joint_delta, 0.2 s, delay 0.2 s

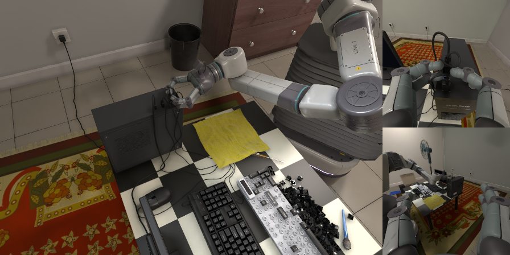R joints 74 20 -15 102 117 -86 45, 651 -38 489, -28 96 -7, 96 28 3, 126, tips 0 -75 146, 12 74 147, -12 74 147. L joints -44 60 38 131 -20 -76 -160, 491 662 287, 46 84 -28, 88 -48 1, 10, tips 0 15 130, 12 -12 131, -12 -11 131. Torso joints 7. Camera 170 1085 839, 29 -53 -80, -84 -54 5

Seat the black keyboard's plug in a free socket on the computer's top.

L501506493496499496503490t500492496i500506497m500507497
